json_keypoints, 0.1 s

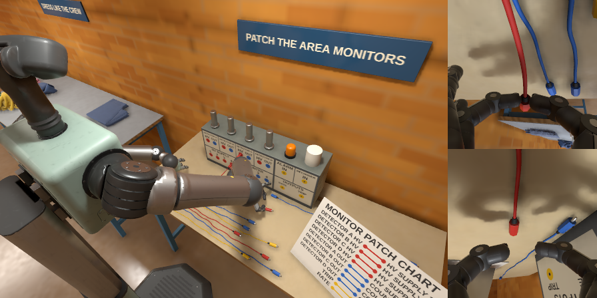R 571 -317 46, 30 -49 -82, 91 40 9, 27, tips 0 -23 129, 23 102 129, 0 21 131, -23 102 129. L 485 231 50, 31 49 -82, -90 43 -9, 8, tips 0 17 130, 23 -77 146, 0 -9 132, -23 -77 145. Base. Camera -61 -646 1071, 56 48 -68, 59 -80 -9
{"right": {"points": [535.0, -257.4, 144.2, 549.3, -325.9, 43.9, 592.2, -307.1, 48.2], "thumb": [0.0, -23.3, 128.8], "index": [23.0, 102.4, 129.2], "middle": [0.0, 21.5, 130.9], "ring": [-23.0, 102.5, 128.8]}, "left": {"points": [447.5, 172.4, 148.2, 472.5, 236.8, 49.0, 497.7, 224.6, 51.5], "thumb": [0.0, 16.8, 129.5], "index": [23.0, -77.1, 145.6], "middle": [0.0, -9.0, 131.7], "ring": [-23.0, -77.3, 145.2]}, "base": [0.0, 0.0, 0.000]}

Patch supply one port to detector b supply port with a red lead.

{"right": {"points": [535.0, -257.4, 144.1, 549.3, -326.0, 43.9, 592.0, -307.3, 48.2], "thumb": [0.0, -23.0, 128.8], "index": [23.0, 102.8, 128.7], "middle": [0.0, 21.4, 131.0], "ring": [-23.0, 101.8, 129.5]}, "left": {"points": [447.4, 172.7, 148.1, 476.0, 235.4, 49.3, 494.0, 226.7, 51.0], "thumb": [0.0, 6.8, 123.7], "index": [23.0, -77.0, 145.7], "middle": [0.0, 6.0, 122.2], "ring": [-23.0, -76.9, 145.6]}, "base": [0.1, 0.0, 0.000]}
